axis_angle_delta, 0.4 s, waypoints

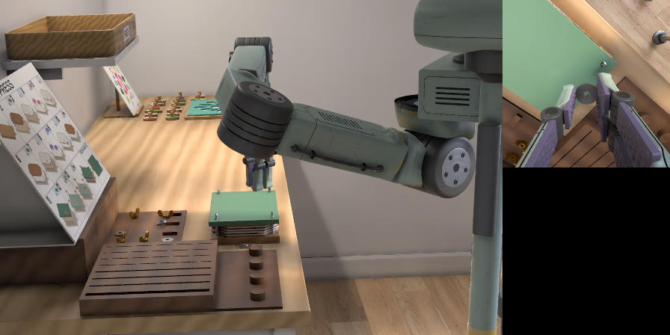R 587 -42 125, 1 0 -100, -92 39 -1, 22. Base. Camera -134 1379 587, 44 -86 -27, -89 -45 -3

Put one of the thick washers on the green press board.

position: -2.8 -0.6 -0.7; rotation: -0.16 0.99 -0.03 0.6; gripper: 1.9
base: 0.0 0.0 0.0
